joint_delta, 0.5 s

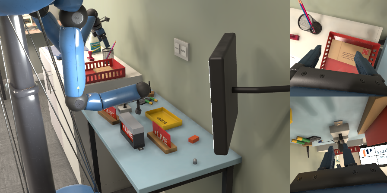R joints 9 -11 104 57 -91 -87, 393 -77 85, 14 83 -54, -99 17 0, 26. L joints 31 31 97 3 -103 142, 585 509 261, 39 17 -90, -9 -97 -22, 94. Torso joints 725. Base. Camera -508 -1575 824, 51 77 -38, 82 -57 -5

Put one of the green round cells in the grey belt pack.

R409636441338433542500 B500500500
